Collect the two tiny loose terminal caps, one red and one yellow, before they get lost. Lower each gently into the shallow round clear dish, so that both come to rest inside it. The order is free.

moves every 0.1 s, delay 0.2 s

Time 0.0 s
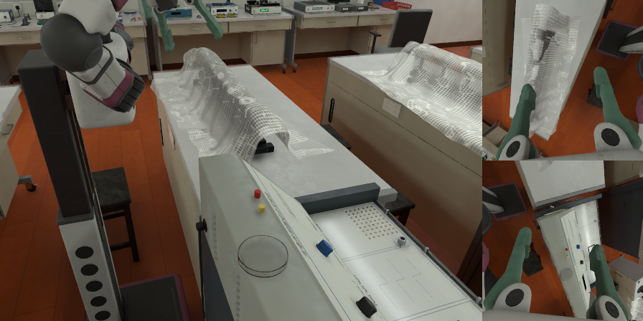C531 R478547448533591523593472477100e438535396 L434554588538593503441527424100e371537611

hold
R500497500 L500497500e500497500
R500490500e500490500 L500490500e500490500
R500482500e500482500 L500482500e500482499
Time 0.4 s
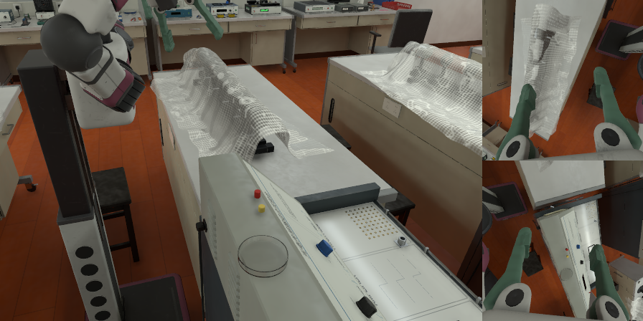C531 R478547448533591523593472477100e437535396 L434554588538593503441527424100e371537611

R500477500e497477501 L500477500e498476497
R500475500e495474503 L500475500e496474494
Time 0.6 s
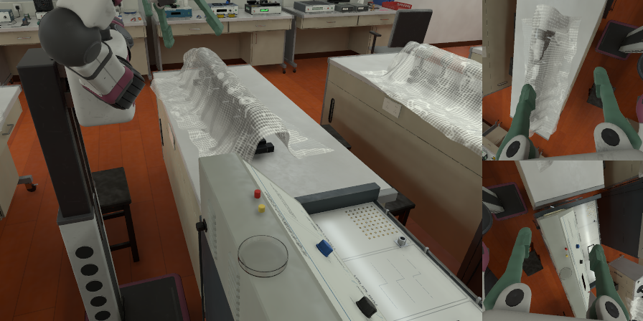C531 R478543448533591523593472477100e437531396 L434550588538593503441527424100e371533611

R500477500e496477502 L500477500e497476496
R499481500e501481499 L500481500e501481501
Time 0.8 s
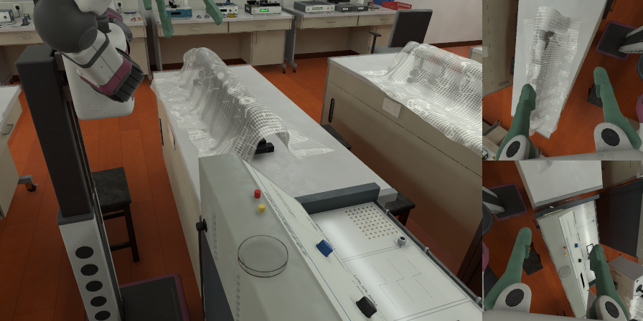C531 R479537448533591523593472477100e436525397 L435544588538593503441526424100e370527609

R500488500e508488495 L500488500e506489509
hold
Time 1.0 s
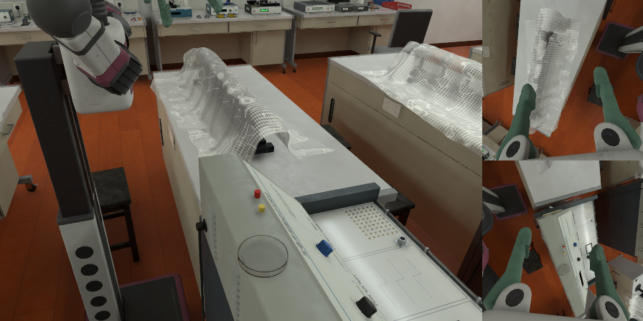C531 R478533448533591523593472477100e436521396 L434540588538593503441527424100e370523609

hold
hold
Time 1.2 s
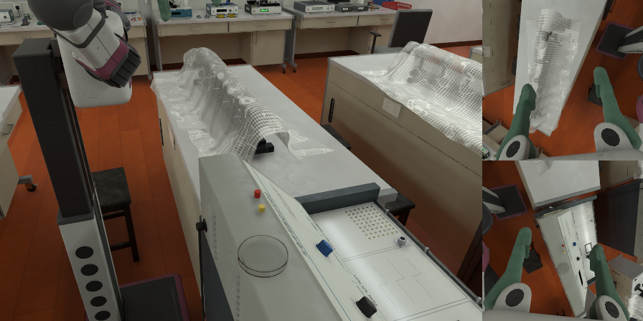C531 R478532448534591523593472477100e438520395 L434539588538593503441527424100e371522611

R499499500
hold
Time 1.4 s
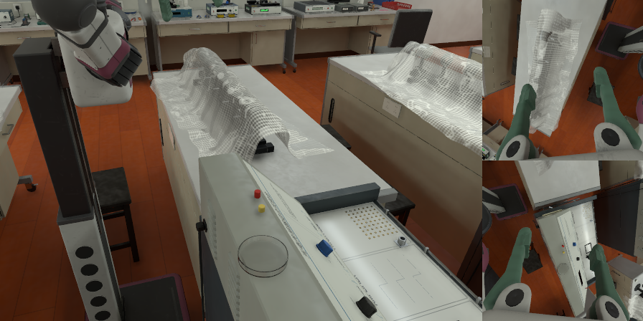C531 R479532448533591523593472477100e438520395 L435539589538593503441526424100e371522611

hold
R502502499500502501500
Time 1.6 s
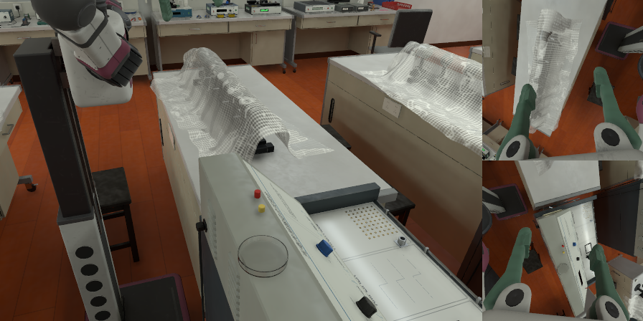C531 R478532448533591523593472477100e437520396 L434539588538593503441527424100e371522611

R508507497499507502500
R513513494499512503500
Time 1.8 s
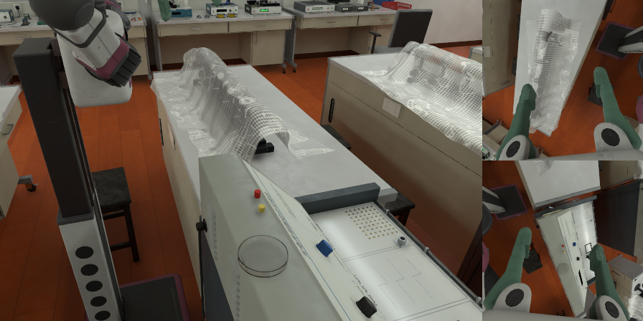C531 R478532448533592523593472476100e438520396 L434539588538593503441527424100e371522611

R517518491498516503500
R521524487497521503500
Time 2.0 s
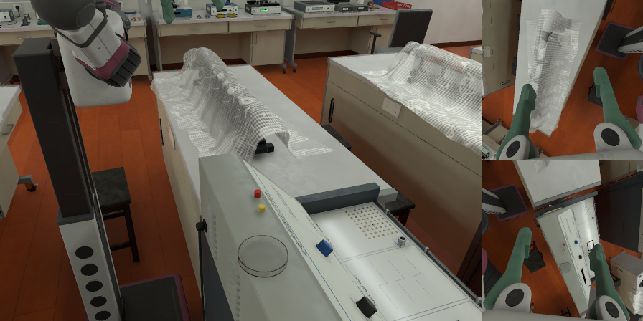C531 R481535447533592519591474468100e439520396 L434539588538593503441527424100e371522611

R524529484497526503500
R525533482497530502500
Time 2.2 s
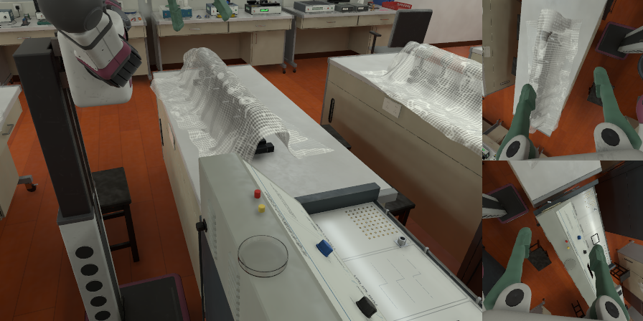C531 R486540444533594512586475455100e442521395 L434539588538593503441527424100e371522611

R526536479496532500500
R526539477496534498500
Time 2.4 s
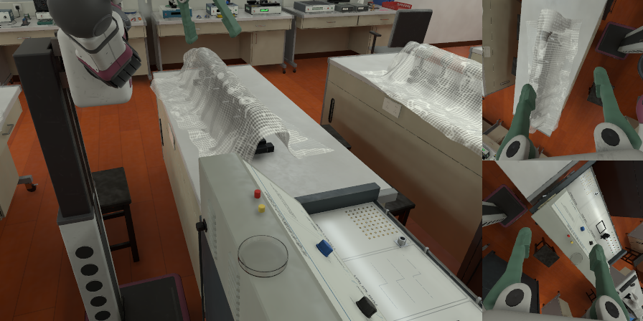C531 R491547440533595502574476437100e446523395 L434539588538593503441527424100e371522611

R525542476496536495500
R523543475496536493500
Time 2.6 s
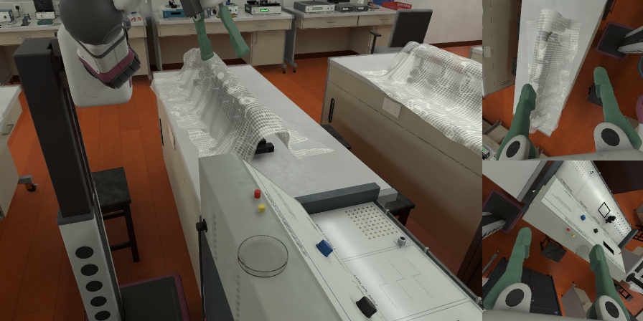C531 R499559434532594488549472418100e450526394 L434539588538593503441527424100e371522611

R520542475497535490500e515521496
R518541475498534487500e517528494
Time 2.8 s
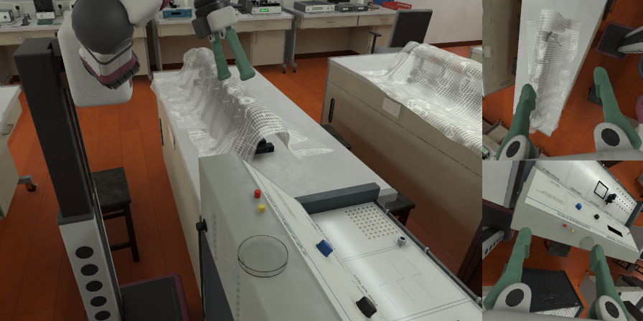C531 R504568428533591476523467408100e452528394 L435539588538593503441527424100e371522611

R516540477499533484500e512525495
R513538478500530482500
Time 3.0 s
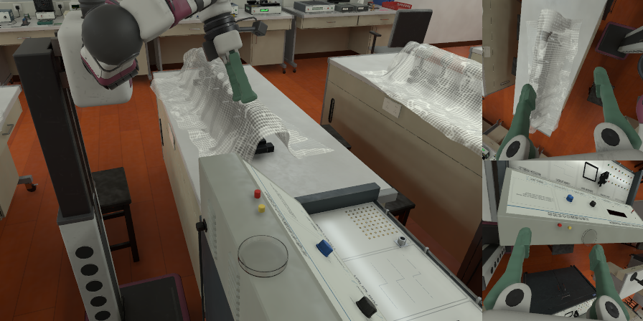C531 R507575425534589469503466406100e456535393 L434539589538593503441527424100e371522611

R510534481501527482500
R507531484502525482500
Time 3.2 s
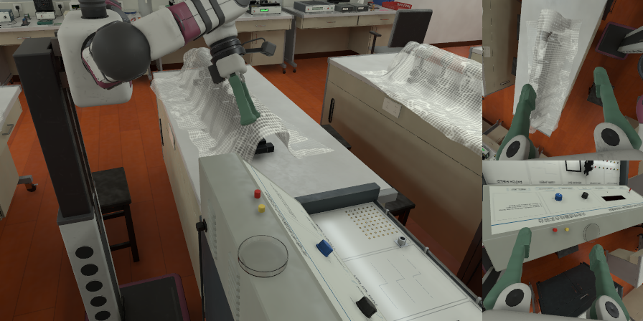C531 R510584420537584460476467409100e458539392 L435539588538593503441526424100e371522611

R505528486503522481500
R503524488504519482500
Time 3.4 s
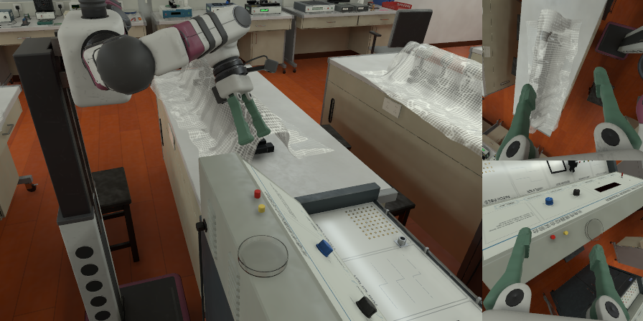C531 R512591416540579454455473415100e459546390 L434539588538593503441526424100e371522611

R502520491505516484500
R501516493504512487500
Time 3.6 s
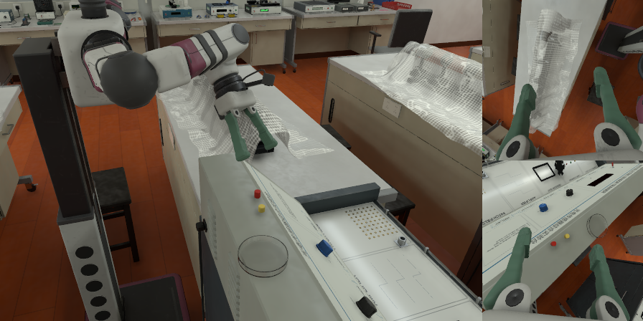C531 R513598413544574449437486424100e459549390 L435539588538593503441526424100e371522611

R500512495503509490500
R500508497503507492500
